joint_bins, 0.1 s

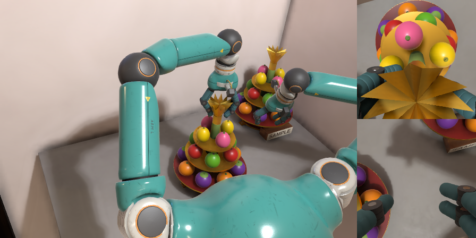R joints 123 98 -76 131 -88 81 -26, 466 -276 213, 39 -1 -92, -4 -100 0, 52, tips 0 -35 146, 12 34 147, -12 34 147. L joints 158 32 -102 77 -44 85 153, 446 -76 294, -1 0 -100, 12 99 0, 31, tips 0 24 145, 12 -24 146, -12 -24 146. Torso joints 386. Base. Camera -392 331 967, 75 -25 -61, -27 -96 6

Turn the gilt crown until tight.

128 128 128 128 128 128 128 106 128 128 128 128 128 128 128 128 128 125 129 133 128 124 131 106 59 128 129 128 128 128 128 128 128 128 128 128 128 128
